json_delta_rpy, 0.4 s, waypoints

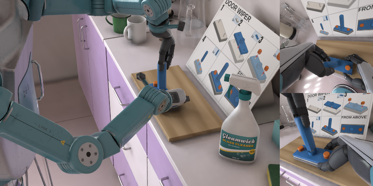R 541 165 841, -21 68 -71, 96 30 0, 53, tips 16 15 124, 22 81 125, 5 86 125. L 534 214 950, -14 -33 -94, -38 -86 35, 25, tips 16 -22 124, 21 -60 125, 4 -64 125. Base. Camera 431 -1081 1710, 2 83 -55, 100 -3 -2

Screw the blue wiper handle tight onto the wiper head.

{"right": {"position": {"x": 0.2, "y": 0.1, "z": -0.6}, "rotation": {"roll": 0.0, "pitch": -0.2, "yaw": 0.0}, "grip": 0.40, "thumb": {"thumb_x": 0.0, "thumb_y": 17.6, "thumb_z": -3.0}, "index": {"index_x": -0.6, "index_y": -11.7, "index_z": -1.3}, "middle": {"middle_x": -0.6, "middle_y": -6.9, "middle_z": -0.5}}, "left": {"position": {"x": 0.0, "y": -2.3, "z": -0.1}, "rotation": {"roll": -0.2, "pitch": 0.4, "yaw": -22.9}, "grip": 0.09, "thumb": {"thumb_x": 1.5, "thumb_y": -28.8, "thumb_z": -9.1}, "index": {"index_x": -0.9, "index_y": 17.6, "index_z": -7.7}, "middle": {"middle_x": 0.6, "middle_y": 10.4, "middle_z": -4.6}}}
